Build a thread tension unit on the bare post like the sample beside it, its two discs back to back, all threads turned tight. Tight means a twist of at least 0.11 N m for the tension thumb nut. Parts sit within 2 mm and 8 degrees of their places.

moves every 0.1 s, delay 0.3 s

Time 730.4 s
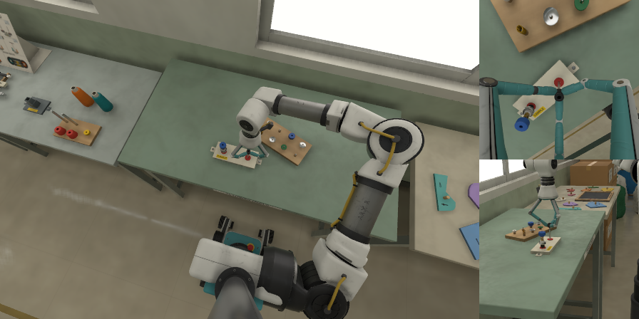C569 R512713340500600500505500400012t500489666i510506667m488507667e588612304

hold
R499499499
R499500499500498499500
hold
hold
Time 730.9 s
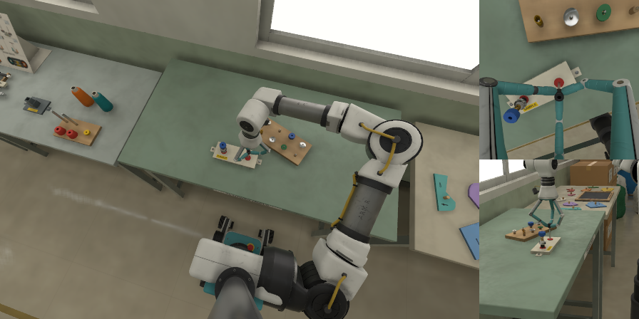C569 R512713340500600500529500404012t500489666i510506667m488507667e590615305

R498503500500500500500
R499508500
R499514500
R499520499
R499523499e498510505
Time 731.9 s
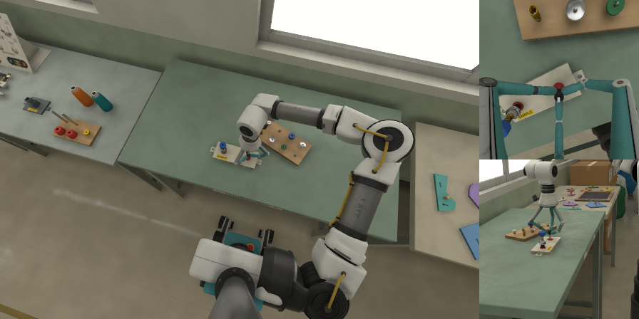C569 R512721340500600500530500405012t500489667i510506667m487507667e589618307

Rt500501499i498499499m502499499
Rt500499500i501500500m499500500
Rt500499500i501500500m499501500
Rt500498500i502501500m498501500
Rt500498500i502501500m498501500
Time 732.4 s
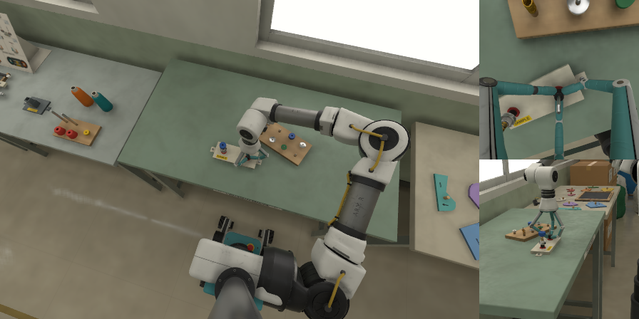C569 R512725340500600500530500404013t500488667i510506667m487507667e588620308

Rt500494500i505503500m496502500
Ri505503500
Rm499501500
hold
hold
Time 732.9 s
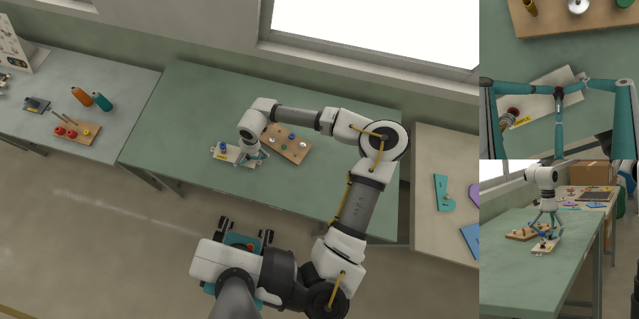C569 R512725340500600500530500405022t500483667i514508667m483509667e588620308

hold
R499493499t500499500
R499485499
R499470500
R502459500t500497500i503502500m497501500
R512452503t500496500i504502500m496502500
R525453505500501500500
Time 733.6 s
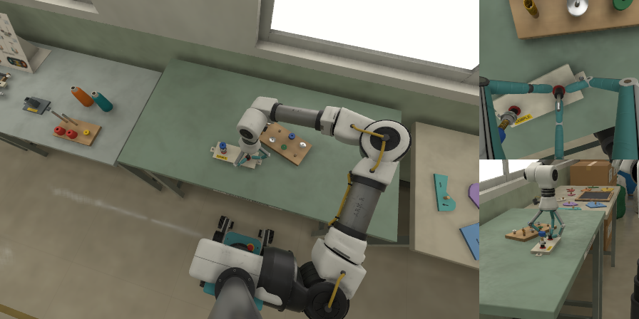C569 R512723340500600500530500405027t500480667i517510667m483510667e588620308

R542462509500502500500i502501500
R555474512499504500500e539494473
R563487514499505500500
R566497515499506500500
R567505515500506499500
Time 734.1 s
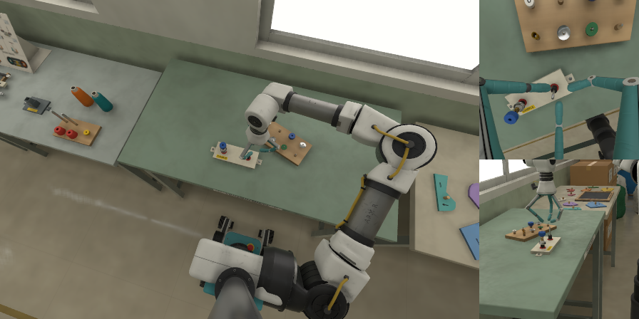C569 R520707342500600501529501404035t500476667i521512667m479512667e595613302

R568510515500506499500
R567514515500506499500
R566518515500506499500
R562520514500506499500e527518481
R557521513500505499500e523516483
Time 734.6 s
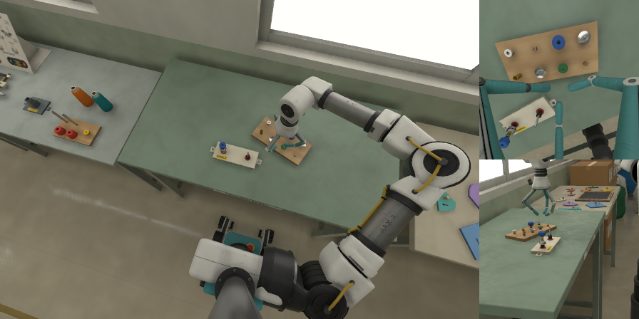C569 R545707348500600500521500402035t500476667i521512667m479512667e610616292

R545519510501504499500
R532516507
R519511504
R509507502
hold
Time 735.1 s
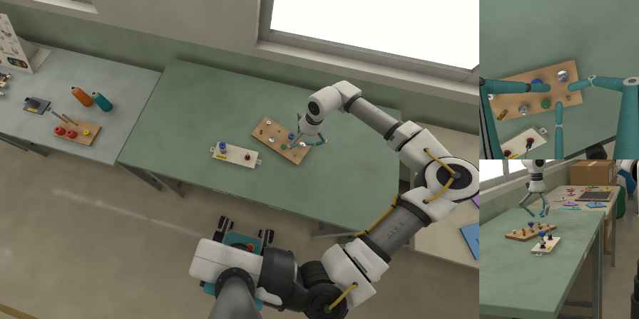C569 R567715353500600500514500401035t500476667i521512667m479512667e619622285

hold
hold
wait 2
R498503499
R498508499
R498513499
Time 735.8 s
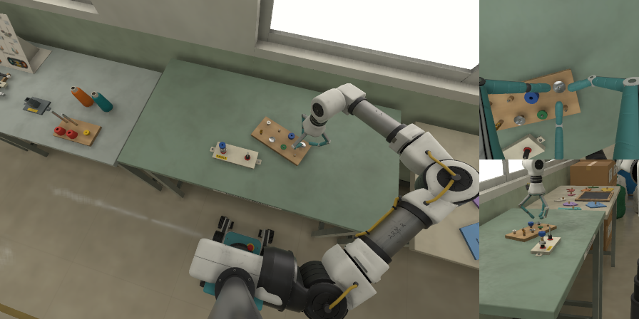C569 R571718355500600500514500401035t500476667i521512667m479512667e621624284

R499516499
R499515499
R499513499500500500500
R499509499
hold
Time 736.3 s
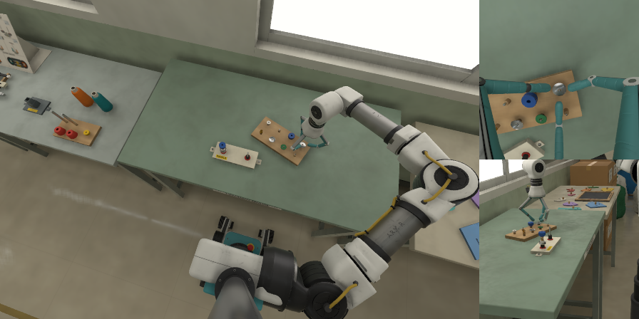C569 R571722354500600500514500401035t500476667i521512667m479512667e621625285

R499502499
hold
Rt500502500i498499500m502499500
Rt500508500i493496500m507496500
Rt500501500i499499500m501499500
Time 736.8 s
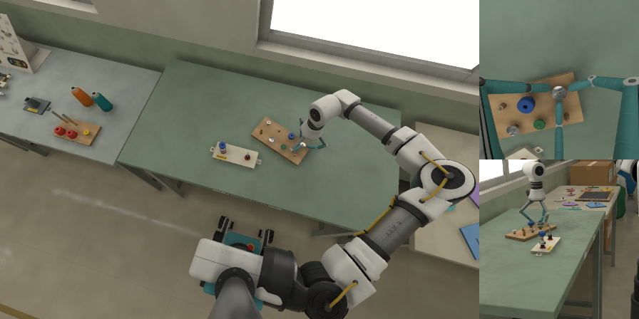C569 R571725354500600500514500401035t500476667i521512667m479512667e621627285

Rt500502499i496498499m503498499
Rt500503500i497498500m500500501
Rt500504500m500500501
Rt500504501i496498501m499501501
Rt500500499i498499499m503499499
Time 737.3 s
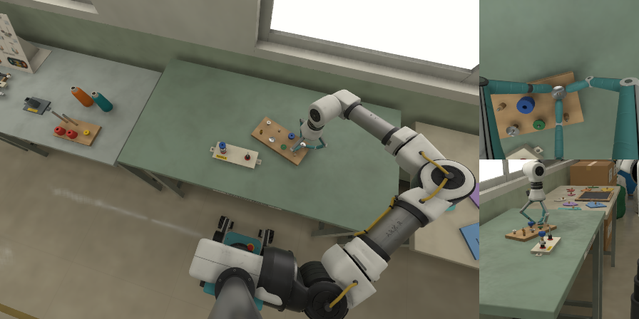C569 R571725354500600500514500401027t500480667i517510667m483510667e621627285

Rt500501499i497498498m505497498
Rm504498498
Rm502499499
hold
hold
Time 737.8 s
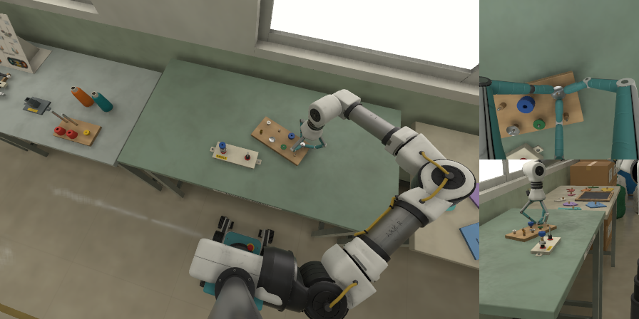C569 R571725354500600500514500401022t500483666i514508667m484509667e621627285

R499494500
R498488500
R493478499i499499499m501499500
R485470497500501500500m502499499
R472468493500503500500e490482503
R459469490500505500500t500501500i498499500m503498499
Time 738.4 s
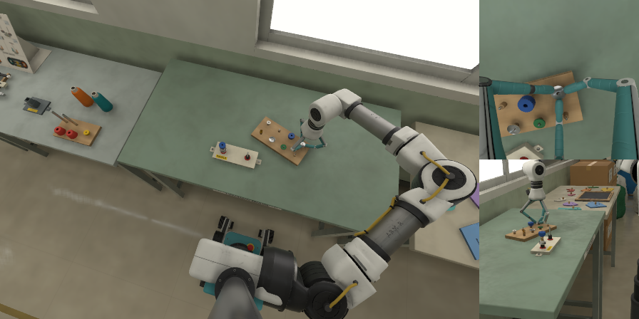C569 R571724354500600500514500401021t500483666i514508667m484509667e621627285

R448474487499508500500
R441479485499511500500
R438485484499513500500
R437488484500514500500t500502499
R436491484500514500500e468484520
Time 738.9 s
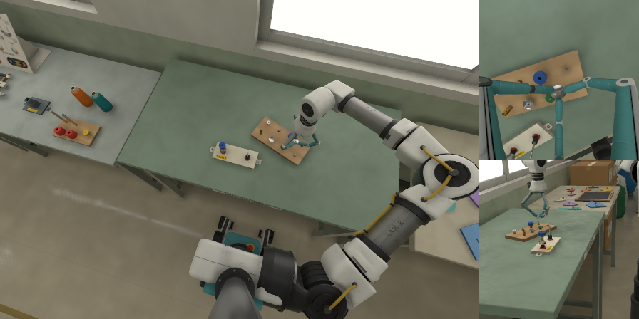C569 R558712351500600500508500400021t500483667i514508667m485509667e617620286

R436494484500514500500
R436496484500515500500
R436498484500515501500
R440499485500514501500
R445501486500512501500
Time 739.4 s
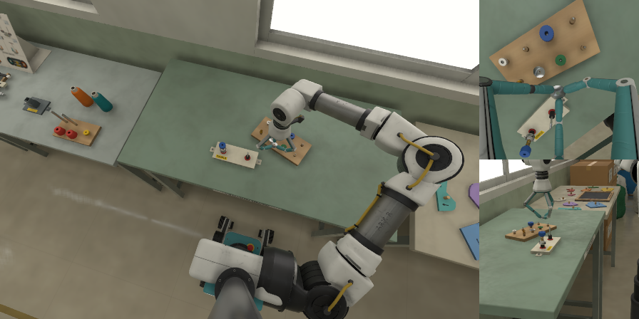C569 R535709346500600500490500401021t500483667i514508667m485509667e605613294

R456503488
R467505491500505500500
R480505494
hold
R496502498
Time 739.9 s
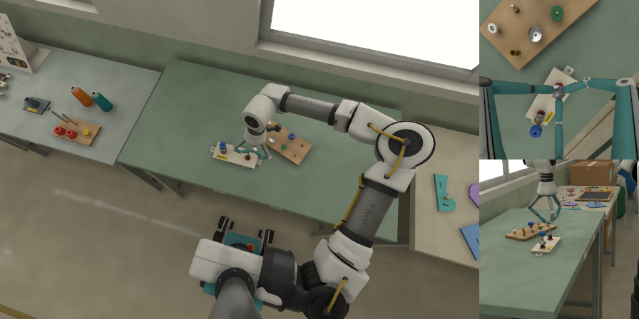C569 R515709340500600500474500403021t500483667i514508667m485509667e591610302

hold
hold
hold
hold
hold
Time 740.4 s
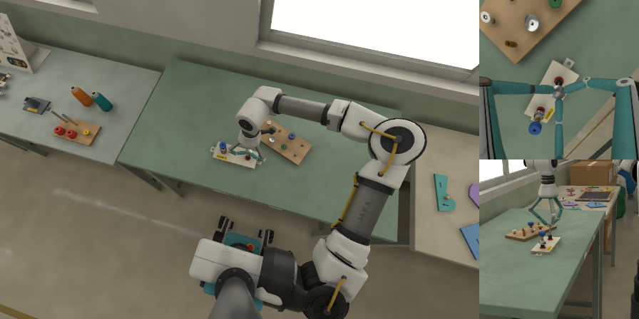C569 R511711339500600500473500404021t500483667i514508668m485509667e588610303

hold
R498502499
R498505498
R498506498
R499506498500497500500
R499504499500491500500
R499504499500484500500
R499502499500479500500e501505502
R499501499500476500500
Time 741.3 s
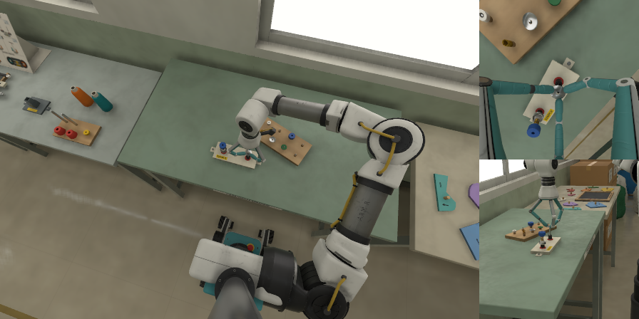C569 R511712339500600500473500404021t500483667i514508668m485509667e588611304

R499500500500475500500
R499500499500476500500
R500500500500483500500
R499499499501490500500
R499499499
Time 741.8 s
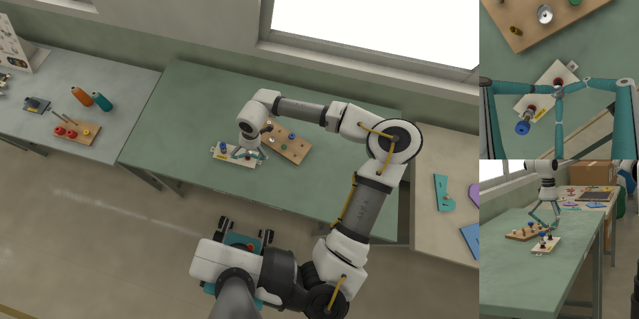C569 R511714339500600500498500400021t500483667i514508668m485509667e588613305

hold
hold
hold
R499503499
R499508499
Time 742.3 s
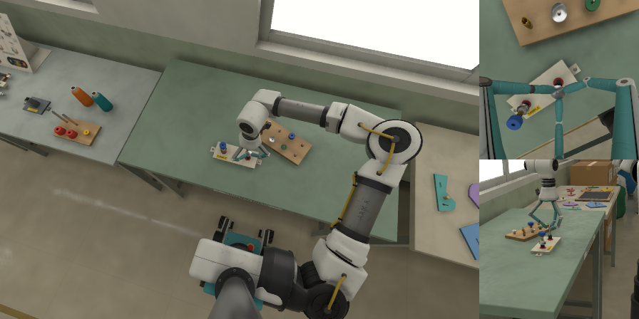C569 R511714339500600500514500401021t500483667i514508668m485509667e589614305

R499515499
R499519500
R499519499i497499498
R499519499t500501500m501499501
R499519500m502499502
Ri498499500
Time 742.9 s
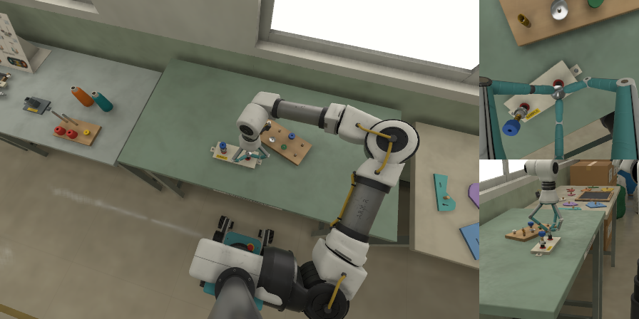C569 R511717339500600500513501401021t500484666i515508667m485509665e589616306

R499502499t500501499i500499499m501500498
Rt500499500i501500500m500500498
Rt500498499i502500499m499500498
Rt500497500i502501500m498501499
Rt500497500i503502500m497501500
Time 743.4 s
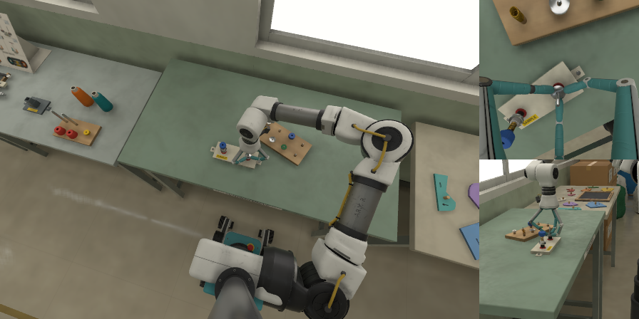C569 R511722339500600500514500401021t500483666i514508667m485509666e589618307

Rt500496500i504502500m496502500
Rt500497500i504503500
Rt500497501i503502500m498501501
Ri502502501m499501502
Rt500498501m499501502
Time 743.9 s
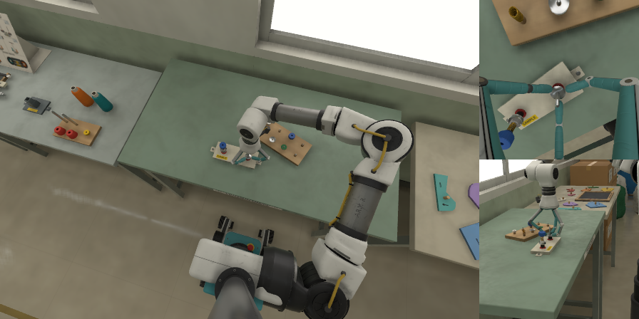C569 R512723339500600500514500401030t500479666i518510667m481511665e589618307

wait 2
R498492499
R499484500
R502471502
R509463507500499499500
R522462517500495500500
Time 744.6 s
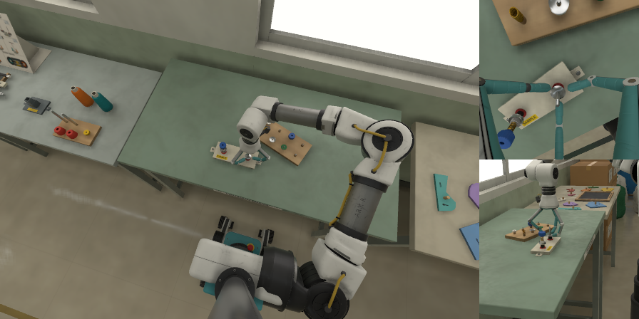C569 R511722339500600500514500401035t500476667i521512667m479512667e589618307

R536467527499492500500
R547480536499488500500
R553493540500485500500e526512490
R552508539500484500500
R547519535500486499500
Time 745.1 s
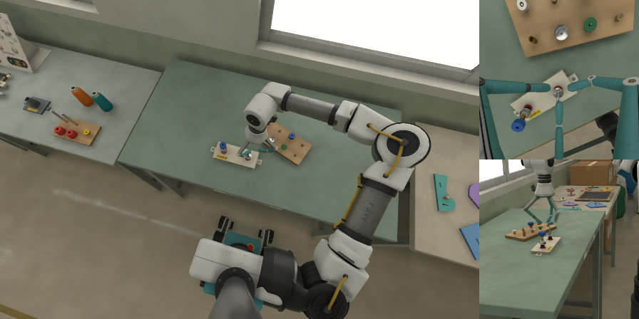C569 R519709345500600500519500402035t500476667i521512667m479512667e593615303

R535524526500490499500
R523525517
R511518509501497499500
R503511503
R500505501
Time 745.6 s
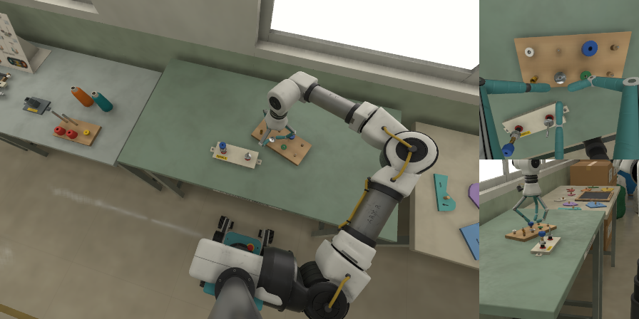C569 R536714358500600499536499407035t500476667i521512667m479512667e601621301

hold
hold
hold
hold
R498504499
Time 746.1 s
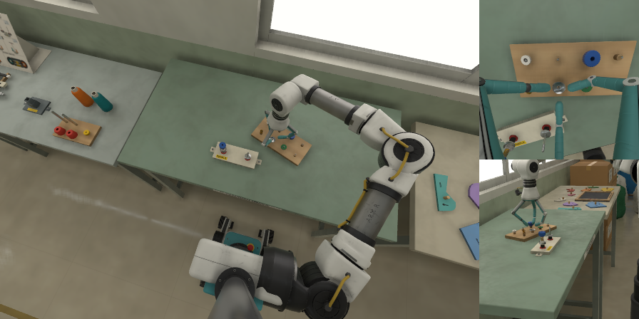C569 R538718360500600500537500407035t500476667i521512667m479512667e602624302

R498509500
R498515500
R499518500
R499517499
R499514499
R499510499
R499506499
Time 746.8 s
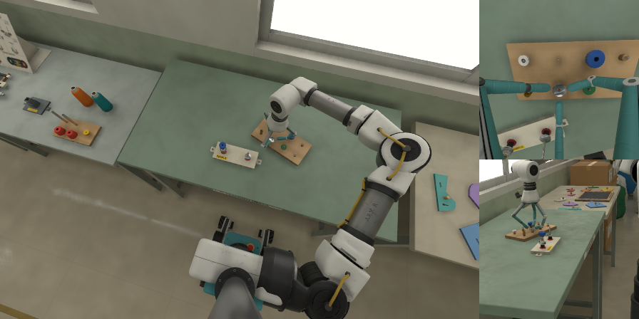C569 R538722360500600500537500407035t500476667i521512667m479512667e602626302

hold
hold
Rt500502500i498498500m502499500
Rt500504500i496497500m504498500
Rt500504500
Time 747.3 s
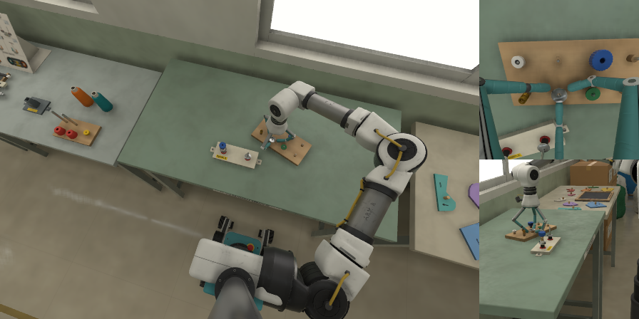C569 R538726360500600500537500407035t500476667i521512667m479512667e602628303

Rt500504500i496498500m504497500
Rt500504500i496498500m504497500
Rt500504500
Rt500501500i498499499
Rt500501500i499500500
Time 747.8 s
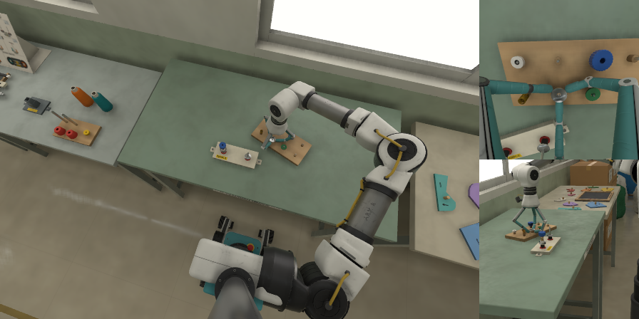C569 R538726360500600500537500407025t500481667i516509667m484509667e602628303

Ri498499499m502499499
hold
Ri499500500m501500500
Rt500501500i499499500m501500500
hold
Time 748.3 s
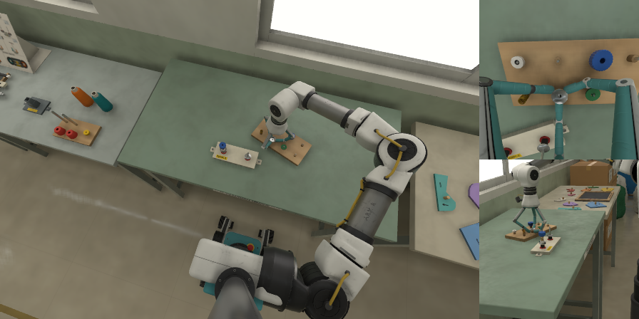C569 R538726360500600500537500407018t500484667i513507667m487507667e602628303

Rm501499500
Rt500501500
hold
Rm499500500
Ri501501500
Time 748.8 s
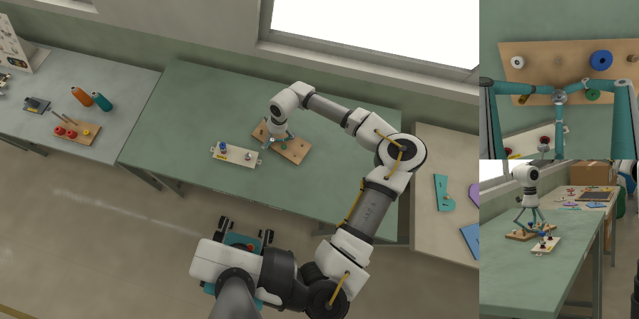C569 R538726360500600500537500407015t500485667i512506667m489507666e602628303

hold
hold
R498494499
R496488498
R489479492
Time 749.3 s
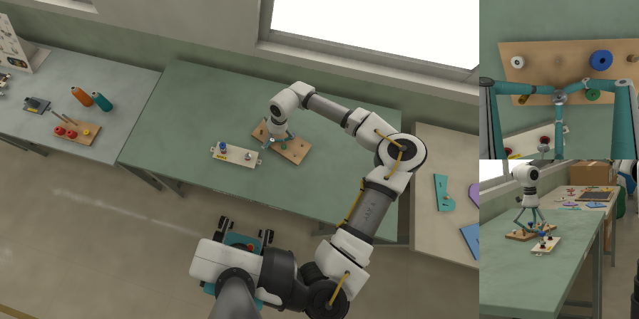C569 R538726360500600500537500407016t500485667i512507667m488507667e602628303

R480472485
R469468477e491478498
R460467471500500500500
R453470466
R450474463
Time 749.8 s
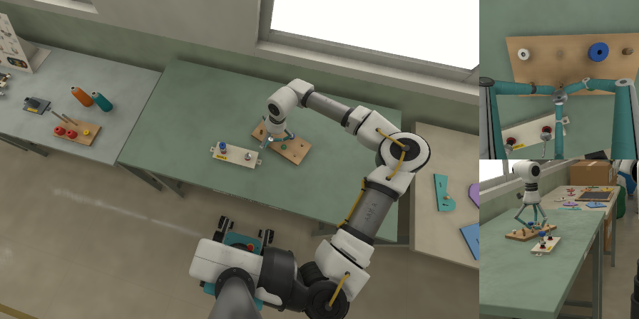C569 R535720358500600500537500407016t500485667i512507667m488507667e601625302

R452482464
R457491467
R467502475
R478510483
R488511491
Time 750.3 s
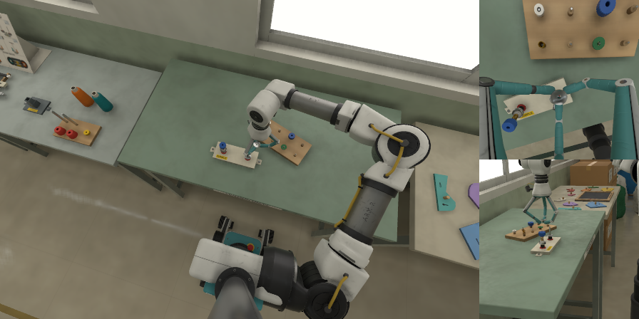C569 R518711345500600500537500407016t500485667i512507667m488507667e594617304

R494508495
R497504498
hold
hold
hold
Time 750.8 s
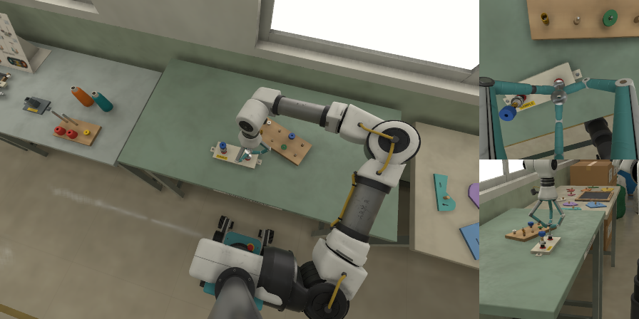C569 R512713340500600500537500407016t500485667i512507667m488507667e590616306

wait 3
R499501499
R499503499
R499504499
R499505499
R499505499
R499506499
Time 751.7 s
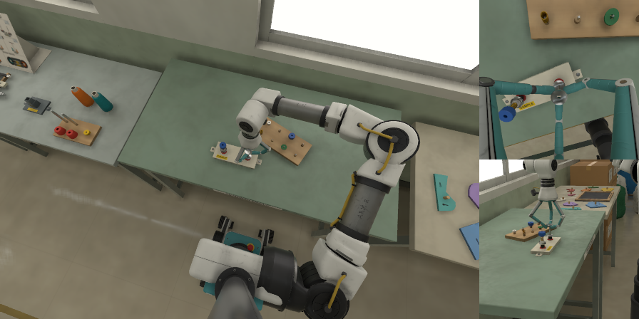C569 R511714340500600500537500407016t500485667i512507667m488507667e590617306

R499508499
R499510499
R499512499e500505502
R499512499e500505502
R499509500e500505502
